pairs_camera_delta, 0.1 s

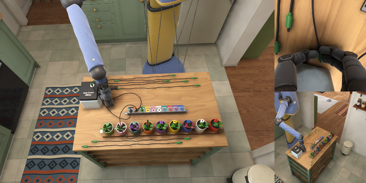R -205 69 1342, 5 50 87, 28 83 -49, 5, tips 0 -17 158, 15 7 160, -15 15 159. Base. Camera 2071, -4 -50 -87

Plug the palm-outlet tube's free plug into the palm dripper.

position x=+0 y=-2 z=-3 rotation rx=+0.8 ry=+0.0 rz=+0.2 grip=-5 thumb thumb_x=+0 thumb_y=+3 thumb_z=-1 index index_x=+0 index_y=-2 index_z=+0 middle middle_x=+0 middle_y=-2 middle_z=-1 | base forward=+0 left=+0 turn_left=+0.0
